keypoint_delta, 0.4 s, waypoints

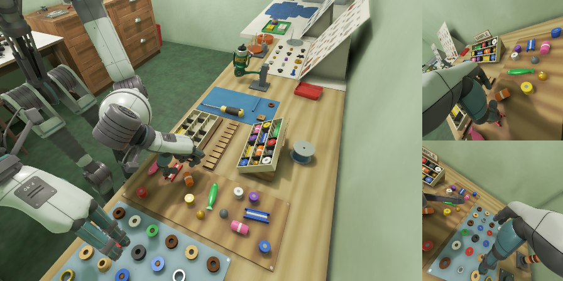R -246 411 161, 0 100 0, 89 0 -45, 119, tips 21 -14 152, 30 130 154, 6 130 155. L -104 542 392, 3 100 3, -91 4 -41, 19, tips 24 -30 133, 25 -86 135, 8 -54 93. Base. Camera 582, -2 73 69, 100 3 0

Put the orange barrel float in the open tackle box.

R500499501t500500500i500500500m500500500 L515513476496500493504501497t500500500i500500500m500500500 B500500500
